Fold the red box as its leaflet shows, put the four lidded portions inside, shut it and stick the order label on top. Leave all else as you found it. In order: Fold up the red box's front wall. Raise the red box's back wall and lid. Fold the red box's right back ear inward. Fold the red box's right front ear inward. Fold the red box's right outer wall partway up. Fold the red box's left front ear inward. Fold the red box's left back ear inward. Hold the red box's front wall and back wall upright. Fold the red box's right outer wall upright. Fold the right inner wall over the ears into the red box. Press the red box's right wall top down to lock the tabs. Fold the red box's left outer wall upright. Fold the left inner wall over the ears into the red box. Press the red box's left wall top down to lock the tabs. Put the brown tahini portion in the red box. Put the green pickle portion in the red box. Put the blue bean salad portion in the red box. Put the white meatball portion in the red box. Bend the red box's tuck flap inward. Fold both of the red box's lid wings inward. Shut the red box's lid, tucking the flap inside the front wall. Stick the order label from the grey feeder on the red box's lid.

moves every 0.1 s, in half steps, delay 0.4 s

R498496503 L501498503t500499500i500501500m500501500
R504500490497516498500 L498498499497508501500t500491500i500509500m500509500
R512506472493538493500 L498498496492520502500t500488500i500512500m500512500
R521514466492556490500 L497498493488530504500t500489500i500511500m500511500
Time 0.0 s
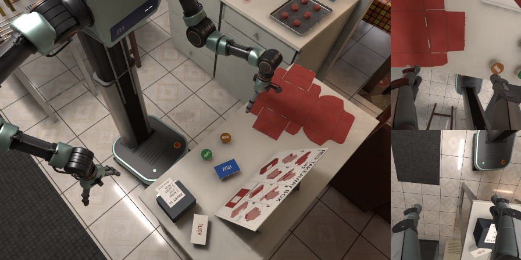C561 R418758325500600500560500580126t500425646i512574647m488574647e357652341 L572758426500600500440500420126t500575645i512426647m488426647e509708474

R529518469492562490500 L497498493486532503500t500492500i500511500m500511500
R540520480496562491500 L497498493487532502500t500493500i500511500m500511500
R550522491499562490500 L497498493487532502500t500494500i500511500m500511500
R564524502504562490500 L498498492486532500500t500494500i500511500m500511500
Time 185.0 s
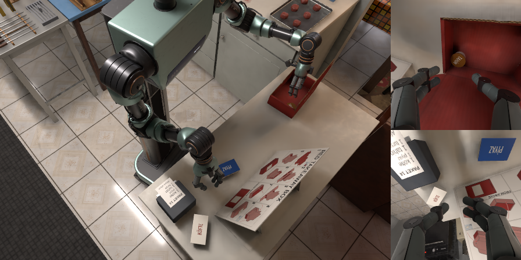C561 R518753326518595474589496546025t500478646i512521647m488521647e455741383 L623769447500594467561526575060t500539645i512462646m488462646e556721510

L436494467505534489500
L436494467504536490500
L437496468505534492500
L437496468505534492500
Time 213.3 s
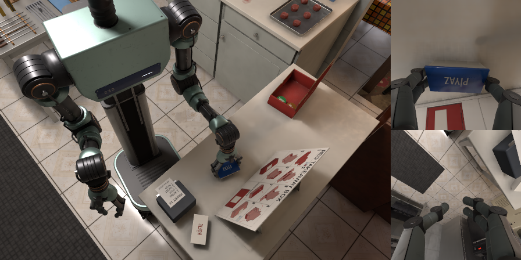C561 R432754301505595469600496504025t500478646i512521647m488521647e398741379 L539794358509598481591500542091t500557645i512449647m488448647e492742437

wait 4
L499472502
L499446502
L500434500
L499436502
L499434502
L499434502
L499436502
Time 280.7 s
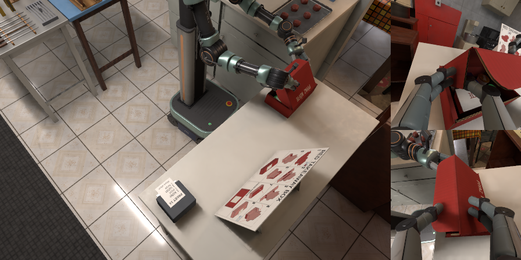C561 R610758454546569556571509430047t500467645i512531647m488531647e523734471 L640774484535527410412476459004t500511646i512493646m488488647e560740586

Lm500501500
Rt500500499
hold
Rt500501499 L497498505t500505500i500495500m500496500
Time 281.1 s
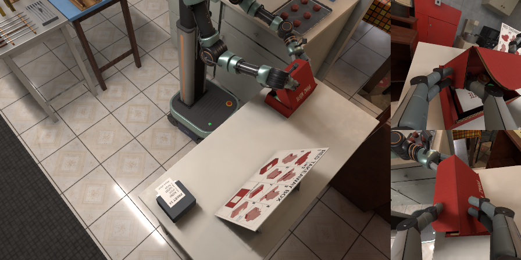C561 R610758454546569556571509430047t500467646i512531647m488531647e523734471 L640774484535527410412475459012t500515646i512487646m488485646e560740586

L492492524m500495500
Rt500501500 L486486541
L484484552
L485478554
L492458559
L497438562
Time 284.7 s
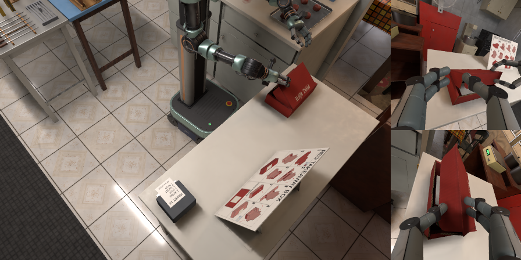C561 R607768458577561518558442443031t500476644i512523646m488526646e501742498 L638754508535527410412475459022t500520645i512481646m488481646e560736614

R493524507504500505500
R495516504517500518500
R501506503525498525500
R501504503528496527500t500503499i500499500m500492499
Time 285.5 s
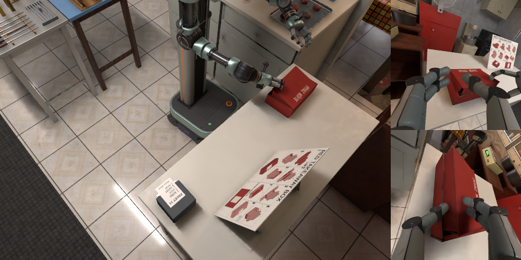C561 R604777461578560516558440444028t500478645i512521646m488525646e497741502 L638754507535527410412476459022t500520645i512481646m488481646e559736614

R499502502529496525500t500499500i500501500m500498499
R499502502530498523500t500496501i500504501m500501500
R499506502531500522500t500494502i500506501m500502501
R499506502531500522500m500502501
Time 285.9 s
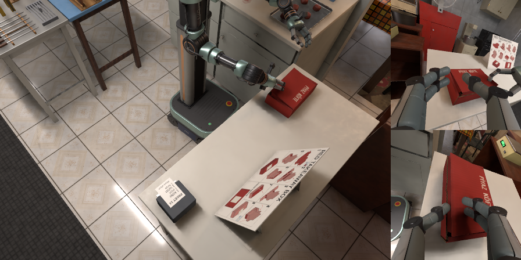C561 R604777461566569531568464436023t500481644i512519646m488523646e505741494 L638754507535527410412475459022t500520645i512481646m488481646e559736614

R497510501533500523500
R498508499531502519500
R498506499520502513500t500499500
hold
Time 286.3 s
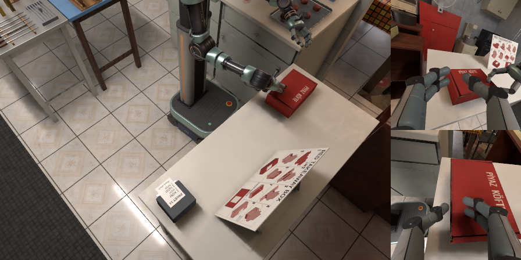C561 R604778461553571547573490433028t500478645i512522646m488524646e512740485 L638754507535527410412475459022t500520645i512481646m488481646e559736614

hold
R487466502t500501499
R479428496t500505499i500498500m500497500
R466410479t500509498i500494499m500494499
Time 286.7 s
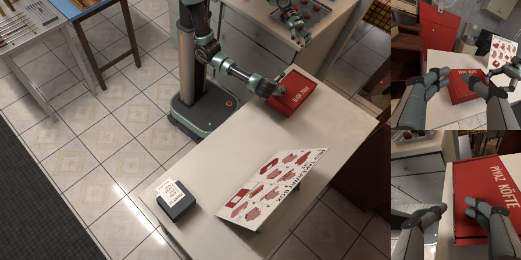C561 R604779461545566560572513432033t500475646i512524646m488525646e517737477 L638754507535527410412475459022t500520645i512481646m488481646e559735614

R447428465t500512496i500491497m500491497
R430452450t500503501i500494500m500494500
R428474446t500501502i500498501
R449488464i500499502m500498502
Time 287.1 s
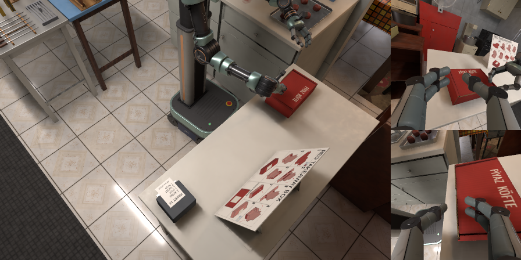C561 R602772461544566561572514432031t500476645i512524646m488525647e515738477 L638754507535527410412475459022t500520645i512481646m488481646e559736614

R480494487t500503501i500497501m500496501
Ri500496500m500496500
Rt500505498i500496498m500496498
Rt500501500i500498500m500498500
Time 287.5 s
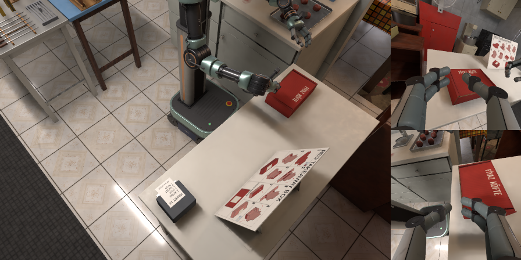C561 R589762451544566560572514432017t500483645i512517646m488518646e504736467 L638754507535527410412475459022t500520645i512481646m488481646e559735614

hold
L503500499505504489500t500504500i500496500m500496500
Rt500499500 L514506497516508467500
L523512493522512450500t500503500
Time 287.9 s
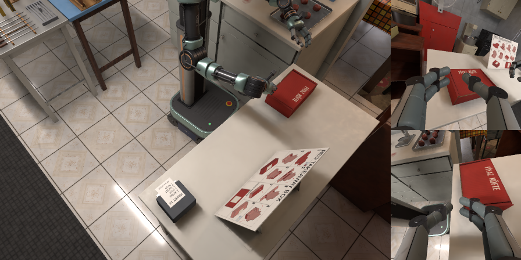C561 R587761450544566561572514432010t500486645i512514646m488514646e501735465 L638754507535527410412475459022t500520645i512481646m488481646e559735614

L527514491525512445500
L526514493525512445500
L526514493526512443500
L524514491525512445500
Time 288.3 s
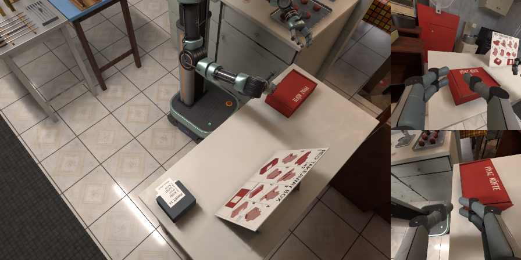C561 R587761450544566561572514432010t500486646i512513647m488513647e501735465 L639754507535528410409486460027t500523645i512479646m488478646e561736614

L524512491525514445500
L526514493525514445500
L526514493525512445500
L524514491527512446500
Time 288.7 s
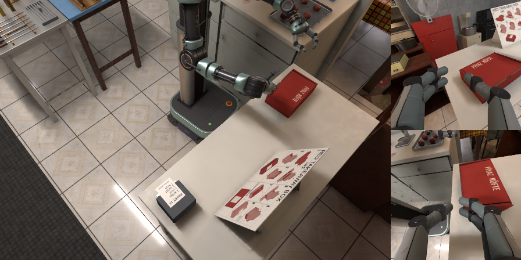C561 R587761450544566561572514432010t500486645i512513647m488513647e501735465 L645758505538529412409529470030t500524645i512477646m488477646e564738610

L524512491527512446500
L526514493525512445500
L526514493525512445500
L526514493525514445500
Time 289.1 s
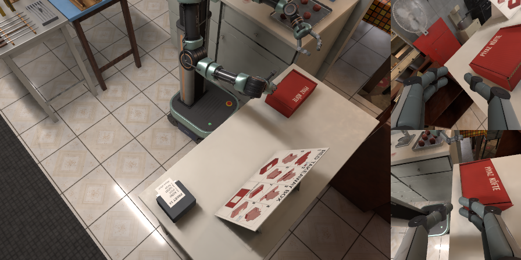C561 R587761450544566561572514432010t500486645i512513647m488513647e501735465 L651761503542529414427567487030t500524645i512477646m488477646e567739606

L524514491525514445500
L519510496520510456500
hold
hold
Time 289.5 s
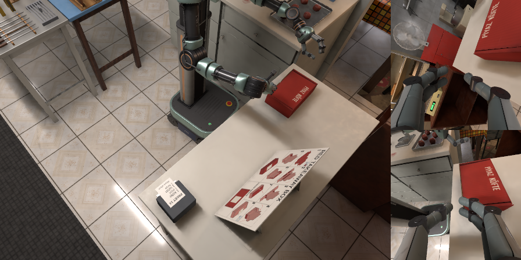C561 R587761450544566561572514432010t500486645i512513647m488513647e501735465 L656764501545528415458590507030t500524645i512477646m488477646e570740602

L498498503501500498500
hold
L499500502
hold
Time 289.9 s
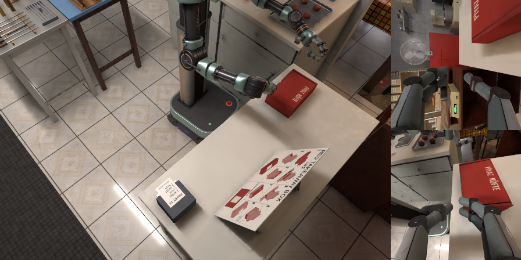C561 R587761450544566561572514432010t500486645i512513647m488513647e501735465 L660766499547526415487597522030t500524645i512477646m488477646e573741600

hold
B500498499
B500493496
B499486492
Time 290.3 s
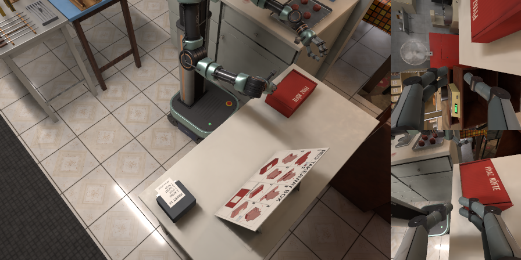C561 R587761450544566561572514432010t500486645i512513647m488513647e501735465 L660766500547526416488597523030t500524645i512477646m488477646e572741600

B499479487
B499471482
B498463478
B497456474
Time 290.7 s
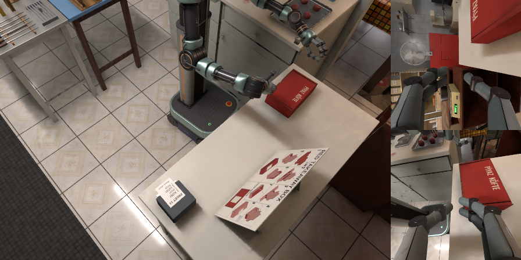C561 R586761449544566560572514432010t500486645i512513647m488513647e500735464 L660767499547526415487597522030t500524645i512477646m488477646e572741599

B497452471
B497445466
B496440463
B496436461
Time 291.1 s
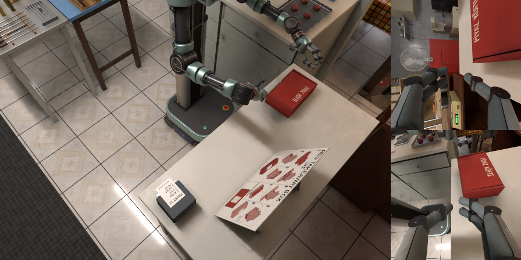C561 R574761438547566558569514429010t500486645i512513647m488513647e488735457 L649767484542526413488597523030t500524645i512477646m488477646e566741588

B495431458
B495429457
B495428456
B495426455
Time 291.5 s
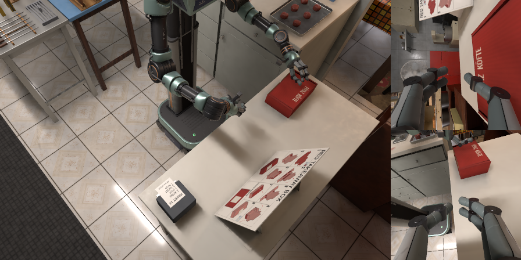C561 R547761418552566554562514423010t500486645i512513647m488513647e464735445 L627767456534526410491597524030t500524645i512477646m488477646e554741568

B494426455
B494426455
B494426455
B495427455
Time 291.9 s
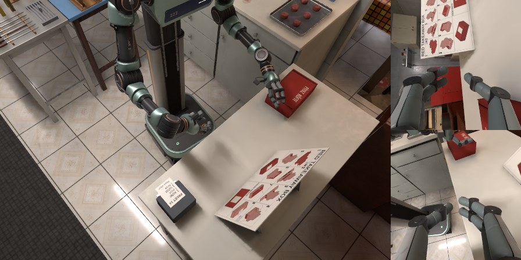C561 R509761394559566547551514415010t500486645i512513647m488513647e430735432 L593767423523526406494597525030t500524645i512477646m488477646e535741543

B495430457
B495433459
B496437461
B496443465
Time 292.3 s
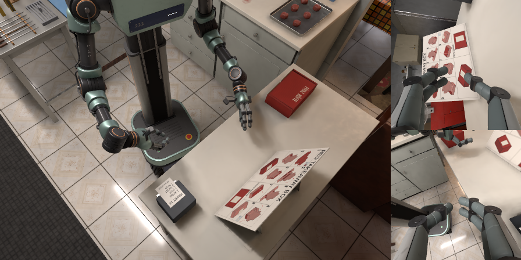C561 R466761376564566539540514409010t500486645i512513647m488513647e393735424 L553767393510526404497597526030t500524645i512477646m488477646e512741520

B497447467
B497452471
B498458475
B498465479
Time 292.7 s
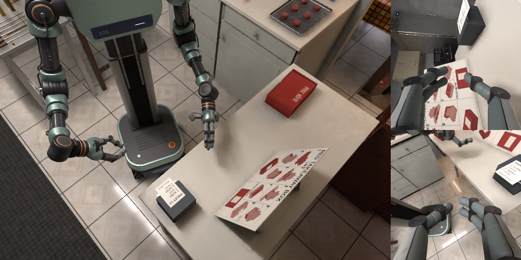C561 R425761364569566531529514405010t500486645i512513647m488513647e359735420 L514766371499526403500597526030t500524645i512477646m488477646e488741502

B499473483
B499481488
B499488493
hold
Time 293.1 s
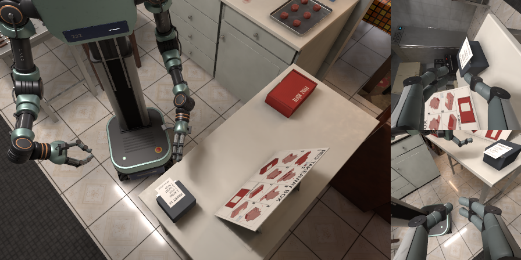C561 R395761359571566525521514403010t500486645i512513647m488513647e334735420 L484766358491526404503597526030t500524645i512477646m488477646e470741490

hold
hold
hold
hold
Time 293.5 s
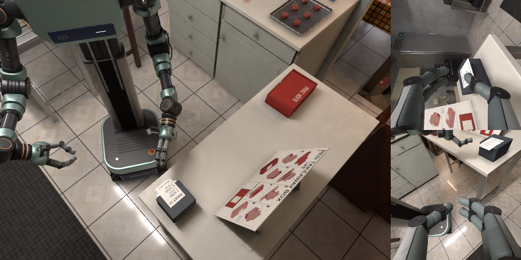C561 R382761357572566522517514402010t500486645i512513647m488513647e323735421 L471766353487526404504597526030t500524645i512477646m488477646e461741486

hold
hold
hold
L502502501
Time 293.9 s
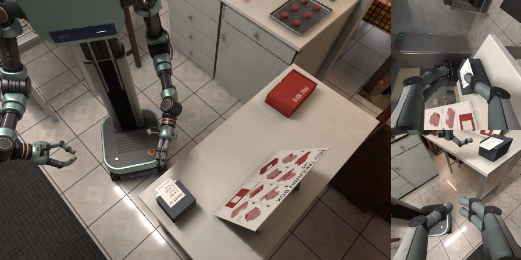C561 R383761357572566522517514402010t500486645i512513647m488513647e323735421 L471767353487526404503597526030t500524645i512477646m488477646e461741486

L508522495
L514544490500498500500t500496500i500504500m500504500
L517554484t500495500
L515552479500498500500i500504500m500504500
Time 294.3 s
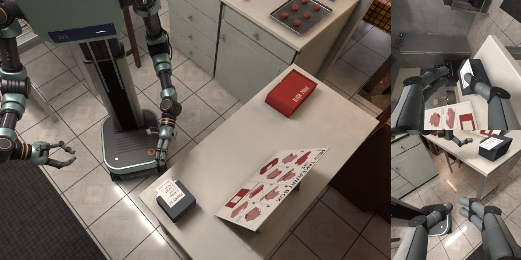C561 R382761357572566522517514402010t500486645i512513647m488513647e323735421 L471766353487526404504597526030t500524645i512477646m488477646e461741486

L509538475t500497499
L502524471t500499500
L497512467t500497499i500502499m500502499
L494508468t500501500i500499500m500499500
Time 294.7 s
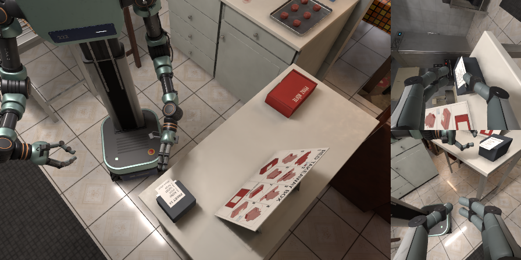C561 R382761357572566522517514402010t500486645i512513647m488513647e323735421 L473774351487526404503597526024t500521645i512480647m488479646e462741482

L494508468i500500501m500501500
L496508472t500501501i500500501m500500501
L497504482
hold
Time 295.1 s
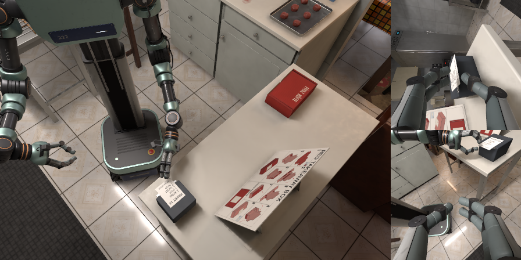C561 R382761357572566522517514402010t500486645i512513647m488513647e323735421 L474780344488526404503597525019t500518645i512482646m488482646e462741474

hold
L501498503t500496500i500505500m500505500
Lt500495500i500506500m500506500
Lt500495500i500506500m500506500
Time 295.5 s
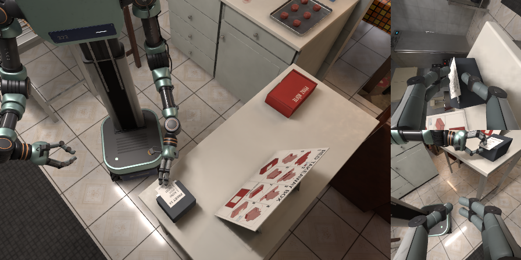C561 R382761357572566522517514402010t500486645i512513647m488513647e323735421 L473782338488526404503597526020t500519645i512482647m488482647e462741468

Lt500495500i500506500m500506500
Lt500495500i500506500m500506500
Lt500495500i500506500m500506500
Lt500495500i500506500m500506500
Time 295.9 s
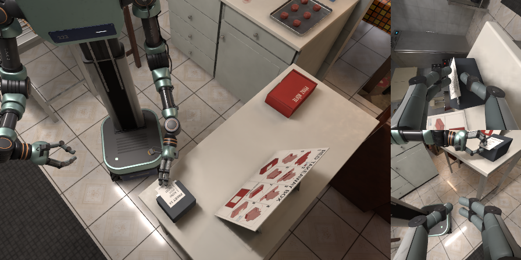C561 R382761357572566522517514402010t500486645i512513647m488513647e323735421 L473782338488526404503597526014t500516646i512485647m488485647e462741467

Li500502499m500502499
Lt500497498i500503498m500503498
Lt500494496i500505497m500505497
Lt500493496i500507497m500506497
